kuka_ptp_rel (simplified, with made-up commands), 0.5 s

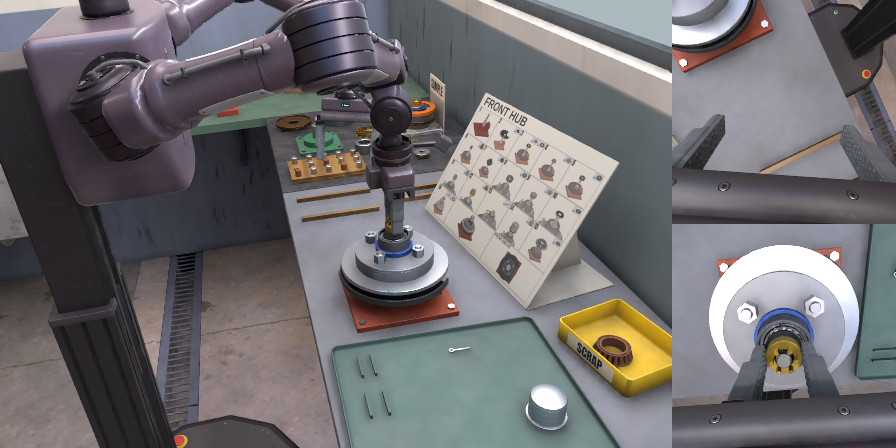R joints 110 29 -118 103 -68 13 -15, 461 -114 163, 0 0 -100, -4 -100 0, 33. L joints 111 44 -118 105 -64 29 30, 434 143 188, -18 -30 -94, -84 54 0, 110. Torso joints 818. Base. Camera 199 -1010 705, 15 85 -50, 98 -21 -7

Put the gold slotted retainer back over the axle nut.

R: PTP_REL {A1 -0.91, A2 -0.32, A3 -0.34, A4 -0.36, A5 0.61, A6 -0.87, A7 -0.01}
R: GRIP(45.7)
